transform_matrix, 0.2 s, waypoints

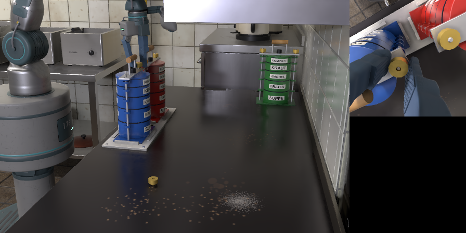R 483 -74 238, 5 4 -100, 76 65 7, 25. Base. Camera 770 -1426 505, -12 94 -32, 99 13 0
matrix: -0.653 0.756 0.054 0.483 0.758 0.651 0.041 -0.074 -0.004 0.068 -0.998 0.238; gripper: 0.025
base: 0.000 0.000 0.000

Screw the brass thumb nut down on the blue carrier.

matrix: -0.473 0.879 0.061 0.484 0.881 0.472 0.029 -0.076 -0.003 0.067 -0.998 0.238; gripper: 0.015
